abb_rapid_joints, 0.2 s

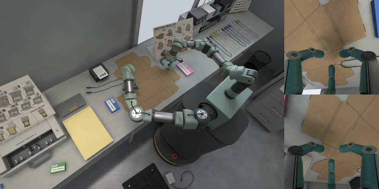R joints 80 27 -74 95 -132 114 124, 520 -77 92, 1 17 -99, 8 98 17, 43, tips 0 -29 133, 25 14 132, -25 14 132. L joints 77 46 -66 84 -134 122 80, 551 289 93, -2 -18 -98, 8 98 -18, 44, tips 0 30 133, 26 -15 132, -26 -15 132. Torso joints 295. Base. Camera 102 771 1190, 28 -40 -87, -67 -73 12
T_ROB_R: MoveAbsJ [80.4,26.8,-73.6,95.2,-131.9,114.0,123.8], vmax, fine, tool0;
T_ROB_R: g_MoveTo 42.6;
T_ROB_R: Set_thumb [0.0,-29.5,132.5];
T_ROB_R: Set_index [25.4,14.5,132.1];
T_ROB_R: Set_middle [-25.4,14.5,132.1];
T_ROB_L: MoveAbsJ [77.2,45.9,-66.2,83.7,-133.5,121.7,79.7], vmax, fine, tool0;
T_ROB_L: g_MoveTo 43.7;
T_ROB_L: Set_thumb [0.0,30.5,133.1];
T_ROB_L: Set_index [25.6,-14.6,132.4];
T_ROB_L: Set_middle [-25.7,-14.6,132.4];
Set_torso [295.1];
Set_base [0.0,0.0,0.0];

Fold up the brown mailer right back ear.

T_ROB_R: MoveAbsJ [79.0,23.7,-75.2,81.2,-132.0,108.8,115.4], vmax, fine, tool0;
T_ROB_R: g_MoveTo 43.1;
T_ROB_R: Set_thumb [0.0,-29.1,132.1];
T_ROB_R: Set_index [25.4,14.7,132.5];
T_ROB_R: Set_middle [-25.4,14.7,132.5];
T_ROB_L: MoveAbsJ [77.3,38.3,-68.1,67.1,-134.5,116.5,73.1], vmax, fine, tool0;
T_ROB_L: g_MoveTo 43.5;
T_ROB_L: Set_thumb [0.0,29.7,132.7];
T_ROB_L: Set_index [25.5,-14.9,132.6];
T_ROB_L: Set_middle [-25.5,-14.8,132.6];
Set_base [-0.1,-0.1,0.0];
